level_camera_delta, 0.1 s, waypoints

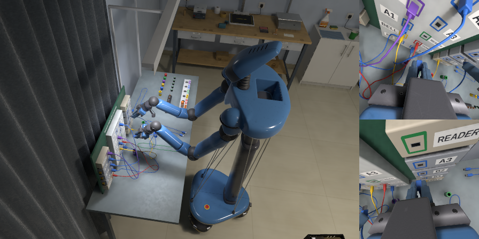R -280 1438 1453, -68 73 6, 11 2 99, 15. L -242 1457 1267, -64 73 24, -3 -34 94, 15. Base. Camera 1686, 3 71 70, 100 -5 0

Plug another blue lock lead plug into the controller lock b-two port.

R497511505503503502485 L457572487479506507485 B501500500
